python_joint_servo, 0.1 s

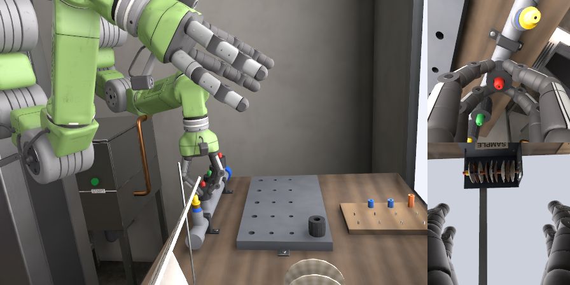R joints 30 -4 60 96 67 -123 -61, 568 -362 367, 82 0 -57, 0 100 0, 126, tips 18 -74 147, 18 74 147, -18 74 147, -18 -74 147. L joints -34 -34 94 42 135 127 -169, 391 -15 77, 0 0 -100, -93 -38 0, 8, tips 19 12 145, 18 -12 145, -18 -10 145, -18 12 145. Torso joints 711. Base. Camera 613 -795 409, -22 94 -26, 97 20 -10
right.servo_j([0.528, -0.077, 1.045, 1.673, 1.177, -2.151, -1.073])
right.gripper.move(0.126)
right.move_thumb(0.018, -0.074, 0.147)
right.move_index(0.018, 0.074, 0.147)
right.move_middle(-0.018, 0.074, 0.147)
right.move_ring(-0.018, -0.074, 0.147)
left.servo_j([-0.601, -0.595, 1.642, 0.728, 2.349, 2.220, -2.942])
left.gripper.move(0.008)
left.move_thumb(0.019, 0.012, 0.145)
left.move_index(0.018, -0.012, 0.145)
left.move_middle(-0.018, -0.010, 0.145)
left.move_ring(-0.018, 0.012, 0.145)
torso.move(0.711)
base.move(0.000, 0.000, 0.000)

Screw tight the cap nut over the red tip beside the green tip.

left.servo_j([-0.602, -0.573, 1.577, 0.804, 2.315, 2.273, -2.973])
left.gripper.move(0.000)
left.move_thumb(0.018, 0.006, 0.142)
left.move_index(0.019, -0.001, 0.140)
left.move_middle(-0.017, -0.001, 0.141)
left.move_ring(-0.017, 0.003, 0.142)
